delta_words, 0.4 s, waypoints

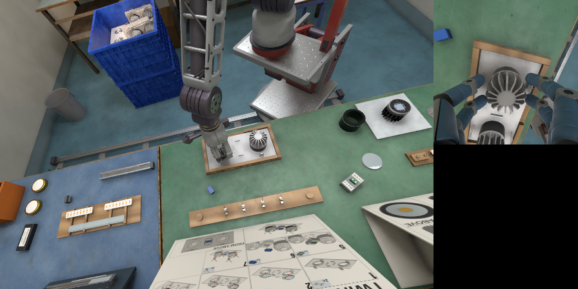R -97 603 314, 0 100 0, -41 0 91, 61, tips 18 -39 146, 18 38 146, -18 38 146, -18 -38 146. Base. Camera 655, -15 87 47, 99 17 0

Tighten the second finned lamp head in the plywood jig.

R down 1 ccw 38 close 3t500503500i500499500m500499501r500502501 B500500500
